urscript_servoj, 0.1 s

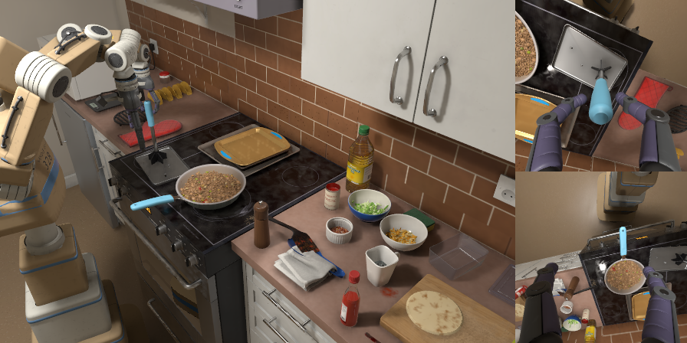R joints 153 8 -126 81 -84 64 56, 365 -185 1324, 0 0 -100, 0 100 0, 126, tips 0 -74 146, 0 74 147. L joints 125 19 -132 66 -77 41 77, 482 311 1165, 0 0 -100, -62 78 0, 43, tips 0 30 146, 0 -30 146. Torso joints 611. Base. Camera 241 -1374 1946, 32 77 -56, 91 -41 -3
servoj([2.6657, 0.1309, -2.2043, 1.4169, -1.4700, 1.1102, 0.9697]) # right
rq_move(0) # right
set_thumb([0.000, -0.074, 0.146]) # right
set_index([0.000, 0.074, 0.147]) # right
servoj([2.1785, 0.3352, -2.3126, 1.1447, -1.3470, 0.7203, 1.3521]) # left
rq_move(168) # left
set_thumb([0.000, 0.030, 0.146]) # left
set_index([0.000, -0.030, 0.146]) # left
set_torso([0.611])
set_base([0.000, 0.000, 0.0000])

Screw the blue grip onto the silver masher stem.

servoj([2.1851, 0.3346, -2.3227, 1.1573, -1.3332, 0.7249, 1.8714]) # left
set_base([0.000, 0.000, 0.0001])
